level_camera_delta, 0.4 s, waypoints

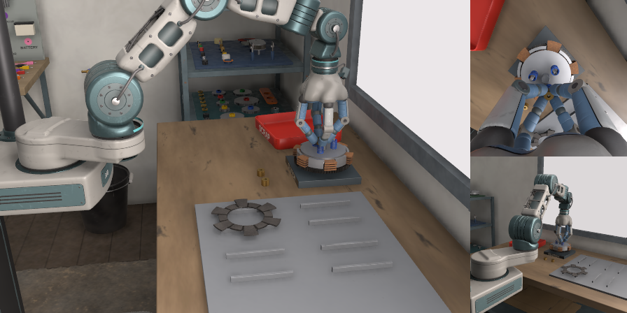R 195 475 1171, 0 100 0, 11 0 -99, 13, tips 0 -16 157, 16 0 157, 0 16 157, -16 0 157. Base. Camera 582, -1 41 91, 100 2 0

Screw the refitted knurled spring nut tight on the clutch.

R500500500500610499487t500512494i483500491m500483490r517500491 B500500500
